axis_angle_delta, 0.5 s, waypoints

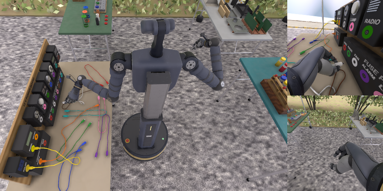R 407 -397 1117, 19 50 -85, 94 -34 0, 13, tips 15 27 124, 16 67 126, 6 43 74, -10 40 66, -22 39 60. L 60 674 858, -24 69 -69, 97 13 -20, 3, tips 17 -34 124, 16 -59 126, 7 -45 63, -10 -43 56, -22 -41 51. Base. Camera -717 177 2057, 56 -9 -82, -8 -100 6

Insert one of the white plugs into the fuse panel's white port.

right position: 0.0 0.0 0.0; gripper: 1.3; thumb: 0.0 0.0 0.0; index: 0.0 0.0 -0.1; middle: 0.0 0.0 0.0; ring: 0.0 0.0 0.0; little: 0.0 0.0 0.0
left position: -0.7 4.5 -0.4; rotation: -0.96 -0.27 -0.08 3.3; gripper: 0.0; thumb: 0.0 -0.7 -0.2; index: 0.1 0.8 -0.3; middle: -0.1 0.0 -0.1; ring: 0.0 -0.1 -0.1; little: 0.0 -0.1 0.0
base: 0.0 0.0 0.0
